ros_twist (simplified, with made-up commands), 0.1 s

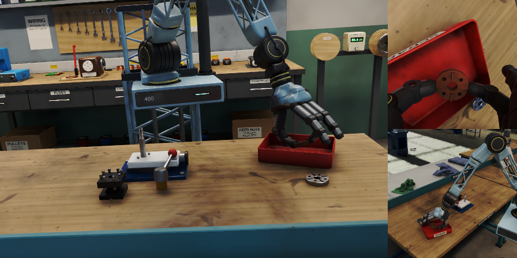R 609 368 48, 37 22 -90, 77 47 43, 48, tips 0 -38 162, 30 95 176, 0 34 164, -30 94 176. Base. Camera 1552 -54 410, -95 11 -29, 13 99 -6

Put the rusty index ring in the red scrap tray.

twist: {linear: {x: -0.002, y: 0.004, z: -0.050}, angular: {x: 0.00, y: 0.00, z: 0.00}}
gripper: {position: 0.034}
thumb: {thumb_x: 0.000, thumb_y: -0.024, thumb_z: 0.009}
index: {index_x: 0.000, index_y: 0.000, index_z: 0.000}
middle: {middle_x: 0.000, middle_y: 0.036, middle_z: 0.021}
ring: {ring_x: 0.000, ring_y: 0.000, ring_z: 0.000}
cmd_vel: {linear: {x: 0.000, y: 0.000}, angular: {z: 0.00}}
